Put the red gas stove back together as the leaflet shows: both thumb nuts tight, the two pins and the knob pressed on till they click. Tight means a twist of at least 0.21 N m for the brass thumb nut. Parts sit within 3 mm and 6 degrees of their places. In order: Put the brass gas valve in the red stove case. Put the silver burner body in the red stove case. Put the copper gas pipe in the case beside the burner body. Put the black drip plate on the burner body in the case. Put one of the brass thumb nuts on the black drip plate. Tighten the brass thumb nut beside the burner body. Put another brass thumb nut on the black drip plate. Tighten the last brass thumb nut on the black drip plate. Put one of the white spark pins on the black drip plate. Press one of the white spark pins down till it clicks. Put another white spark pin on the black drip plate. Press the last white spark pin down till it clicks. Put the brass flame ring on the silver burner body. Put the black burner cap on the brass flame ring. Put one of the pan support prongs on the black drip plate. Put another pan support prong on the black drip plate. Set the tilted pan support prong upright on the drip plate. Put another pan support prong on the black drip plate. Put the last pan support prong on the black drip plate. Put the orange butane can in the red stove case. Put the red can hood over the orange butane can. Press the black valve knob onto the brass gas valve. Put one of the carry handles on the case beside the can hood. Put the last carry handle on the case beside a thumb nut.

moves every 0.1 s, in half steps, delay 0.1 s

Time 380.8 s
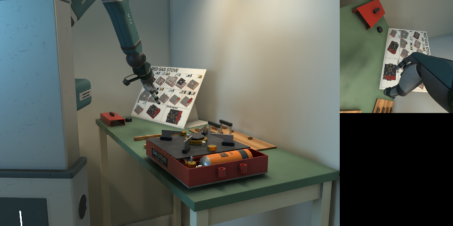C511 R481557633548588507488499599044t515506624i516587625m506543574e439439555

R413500569499484504500
R412498570499484504500
R412498570499486504500
R411500568499486504500
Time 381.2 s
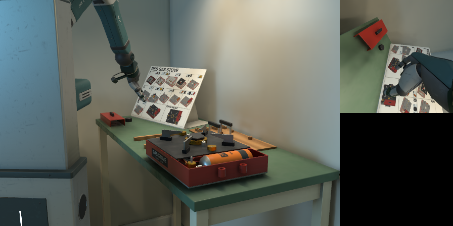C511 R462557648544589511477499597044t515506624i516587625m506543574e431443561

R411500568499486504500
R413500569499488504500
R413500569499488504500
R413500569499488504500
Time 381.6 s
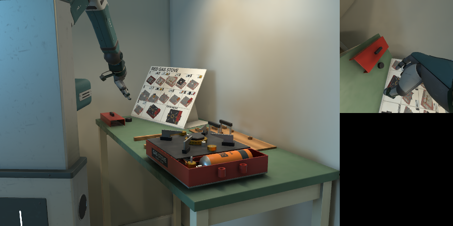C511 R444557663540591514467500594044t515506624i516587625m506543574e424449567

R413506567499488504500
R425530558499490504500
R442552544501494503500
R464556526501496503500
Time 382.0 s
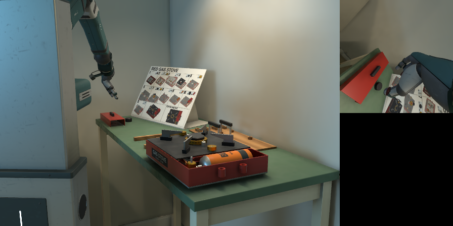C511 R428560675537592515460501592044t515506624i516587625m506543574e418457572

R484548510
R496528501
hold
hold
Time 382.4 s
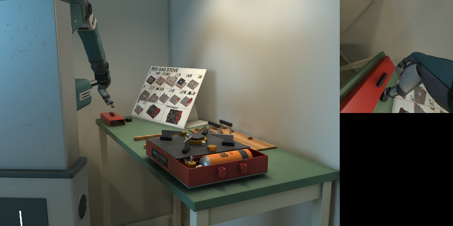C511 R424570679536592516459500591044t515506624i516587625m506543574e417465576

hold
R504514499
R509530499
R509538499500502500500
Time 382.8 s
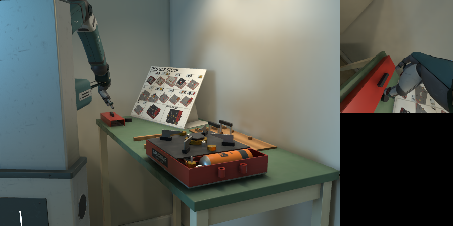C511 R424573678536592516459500591044t515506624i516587625m506543574e417467577

R506538500
R504534499
R503528499
R500516500
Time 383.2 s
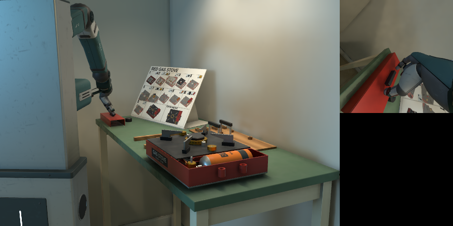C511 R425580678536592516459500591044t515506624i516587625m506543574e417473579

hold
hold
Rt500505500i500495500
hold
Rt500505500i500495500
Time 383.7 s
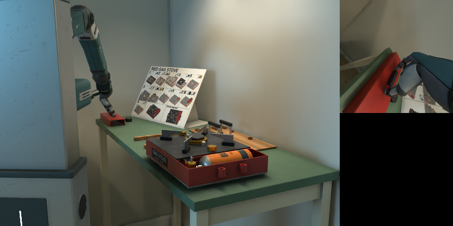C511 R425581678536592516459500591041t515508624i515585625m506543574e417473579

Rt500504500i500495500
Rt500504500i500495500
Ri500495500
Rt500503500i500495500
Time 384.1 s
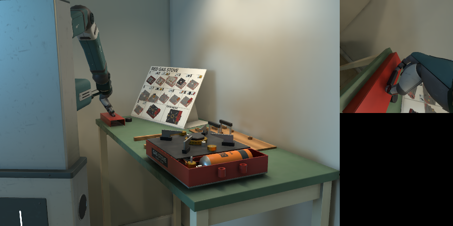C511 R425581678536592516459500591033t515514624i515579625m506543574e417473579

Rt500504500i500495500
Rt500504500i500499500
Ri500496500
Rt501508499i501491498m500500497
Rt501512498i502486497
Ri502487498m500500497
R501498498t501514498i501486498m500500497
R501486498m500500497
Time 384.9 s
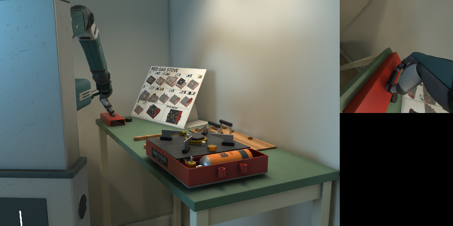C511 R425581678536592516459500591029t515516624i516576625m506544571e417473579

R500472500m500500497
R499466502
R500468500m500500497
R500480500
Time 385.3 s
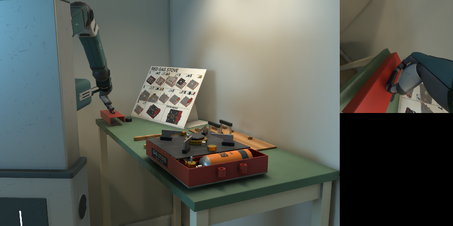C511 R425576678536592516459500591029t515516624i515576625m506544567e417469577

Rm500500497
hold
hold
R500474500m500501498
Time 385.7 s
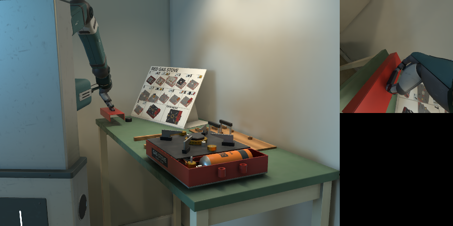C511 R425574678536592516459500591029t515516624i515575625m506544564e417468577

R500444500
R503416499
R509402492
R528406479500504500500
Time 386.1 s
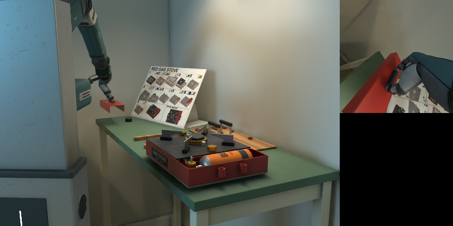C511 R426558678536592516460500591029t515516624i515575625m506545562e417457572

R550422462500508500500
R570452447500512500500
R583478438500516500500
R589494434497516501500
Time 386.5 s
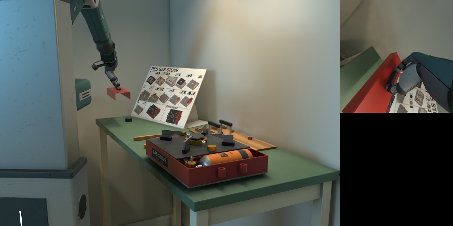C511 R440547667537592514468499595029t515516624i515575625m506545562e422444564

R591498433498518499500
R594500431498518499500
R594500431498518499500
R593498433500518500500
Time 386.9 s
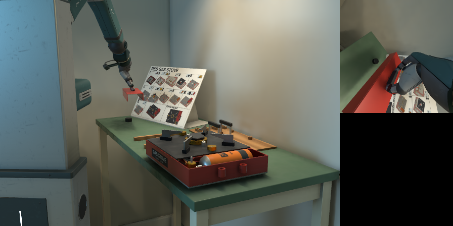C511 R457547654538592509479500598029t515516624i515575625m506545562e428440559

R591500433500520500500
R591500433500520500500
R594500431498520499500
R594498431498520499500
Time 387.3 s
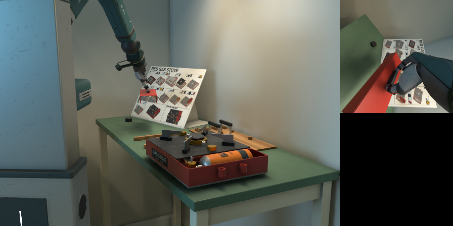C511 R479547638539592502495500600029t515516624i515575625m506545562e437435551

R590498428500520500500
R589498426500522500500t500513498
R588498423500522500500
R583500420498520499500
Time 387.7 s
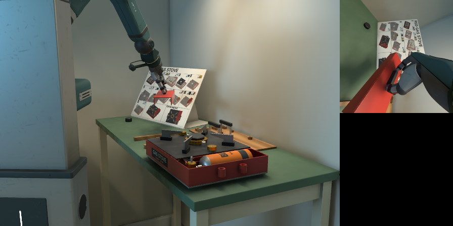C511 R497547623538592496511499599029t515516624i515575625m506545562e444433545

R580500416498520499500
R576498413500522500500
R571498410500522500500
R566498406500522500500
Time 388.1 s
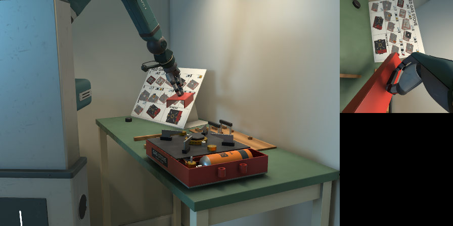C511 R513547604537592490527500596029t515516624i515575625m506545562e450431537

R561498402498522499500
R557498401498520499500
R552500397498522499500
R546500395500522500500
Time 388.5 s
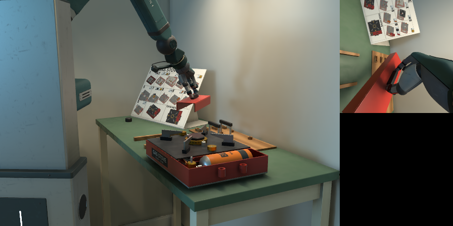C511 R525547583535592484542500591029t515516624i515575625m506545562e454429529

R541498391500522500500
R536498390500522500500
R532498388500522500500
R526500387498522499500
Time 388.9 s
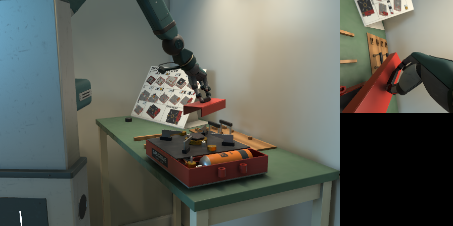C511 R532546563532592479555500583029t515516624i515575625m506545562e456427522

R522500385498524499500
R518498386500524500500
R516498385500524500500
R515500383498524499500
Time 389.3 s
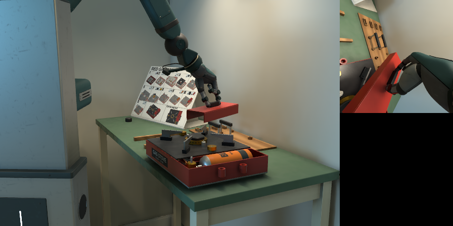C511 R537547536527593474571500571029t515516624i515575625m506545562e457424511

R514500385498524499500
R514498385499526502500
R514498385499526502500
R515504383498524499500
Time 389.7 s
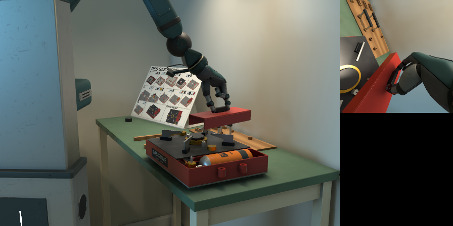C511 R539547512521593469583500556029t515516624i515575625m506545562e457423503

R513514387498524499500
R512538405500520500500
R509560425498516499500t499513498
R506564456498508499500
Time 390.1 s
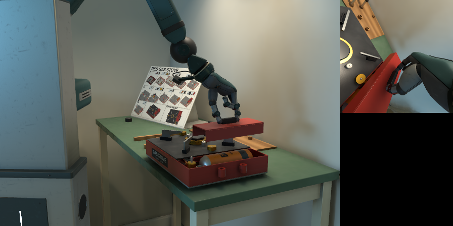C511 R542552494517593466590500544029t515516624i515575625m506545562e461426497

R502552482
R500528494
R499508497
hold
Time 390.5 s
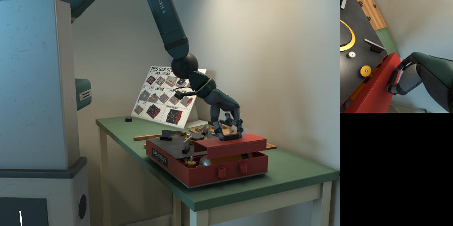C511 R542562490516592465591500542029t514516624i515575625m506545562e470433494

hold
R499506502503504505500
R501514504506506508500
R502514501504504506500
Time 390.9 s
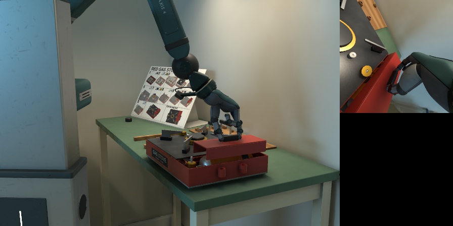C511 R542563490512594467592502540029t514516624i515575625m506545562e471433494

R501512496501502503500
R506506494
R508502494
R503504497499500497500
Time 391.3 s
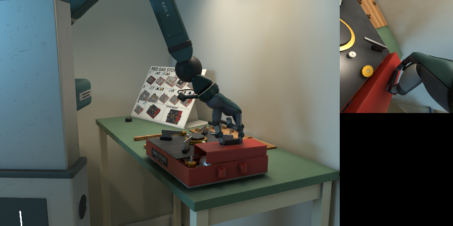C511 R543565489511594467592503539029t514516624i515575625m506545562e472435494

R498506499499500496500t502513498
R496510499500500494500
R496512501500500494500
R495510503
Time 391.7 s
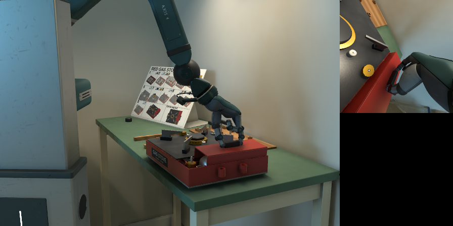C511 R543567489515593467592499539029t514516624i515575625m506545562e474436494

R494508504
R496504505
hold
R500500500
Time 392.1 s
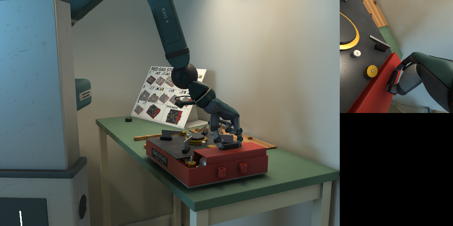C511 R542568490515593467592499539029t514516624i515575625m506545562e474437494

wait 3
R498500499500500500500t501507499i501493499
Rt500499500i500499500
Rt500498500i500502500
Rt500496500i500504500
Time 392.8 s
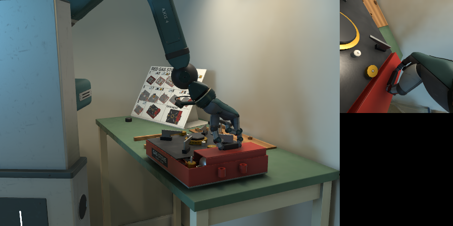C511 R542568490515593467592499539031t514514624i515576625m506545562e474437494

R500500500t500494500i500508500m500499503
Rt501495500i500507500m500499506
Rt501498500i500504500
Rm500500506
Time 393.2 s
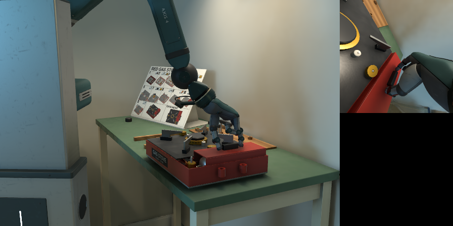C511 R542568490515593467592499539040t515509624i515584625m506543567e474437494

Rm500500506
Rm500500505
R500490500
R500472500
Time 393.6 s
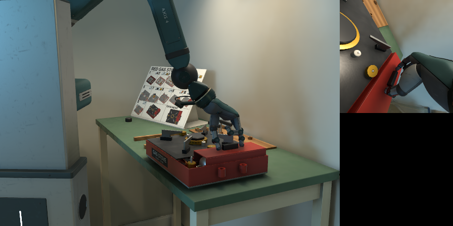C511 R542568490515593467592499539040t515509624i515584625m506543573e474437494

R500460500
R500460500
R500472500
R500486500
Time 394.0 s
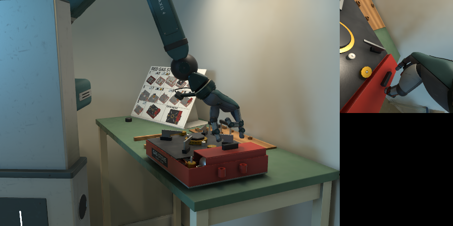C511 R542561490515593467592499539040t515509624i515584625m506543574e470432494

hold
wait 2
Ri500501500m500500501
Rt500495501i501507501m499501512
Rt500488501i504512501m498512533
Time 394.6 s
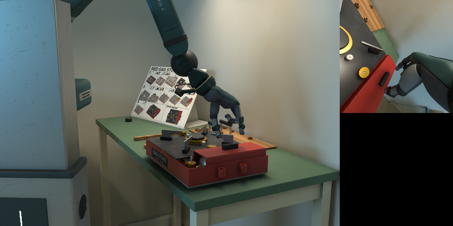C511 R542560490515593467592499539040t515509624i515585625m506543575e468431494

Rt500482499i506518499m498541546
Rt500484498m499554537
Ri503508498m500544516
Rm500527502
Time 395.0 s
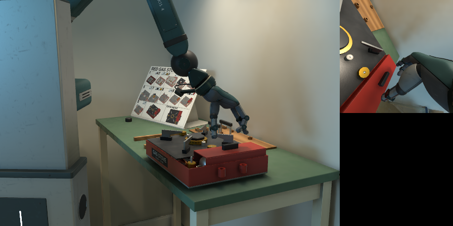C511 R542560490515593467592499539091t515490623i521604625m504588625e468431494

Rm500513500
Rm500507500
R500490506t500512502i500489501m500488500
R499472516502498501500m500488500
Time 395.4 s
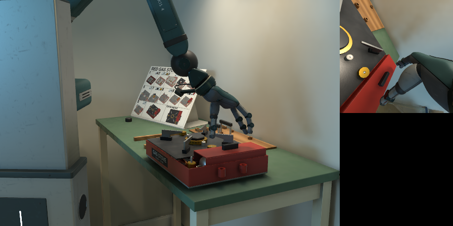C511 R542560490515593467592499539096t515488623i521603625m504606626e468431494

R497470541504494501500t500514501i500489500m500489500
R497482575506490500500t500510500i500492499m500488500
R498494598508488501500t500509499i500491499m500488499
R497500606510488503500t500510500i500491500m500490500
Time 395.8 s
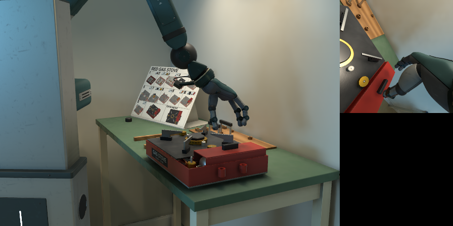C511 R542555499516594470590498543072t515503625i521589626m504591626e465428498

R495500608510488503500t500504500i500495500m500495500
R494500609510486503500t500504500i500497500
R495500612510486503500t500501500
R495500612510488503500t500505500i500496500m500498500
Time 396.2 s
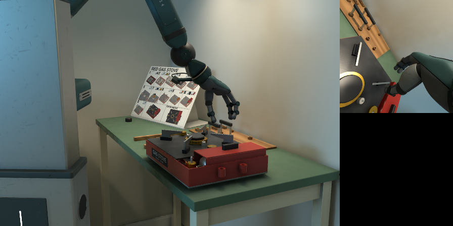C511 R541555525517596479585497552054t515512625i521581625m504581625e464429509

R495498612510488503500t500501500i500498500m500499500
R493500613510488503500i500501500
R491500613510490503500i500502500m500501500
R487500611510490503500
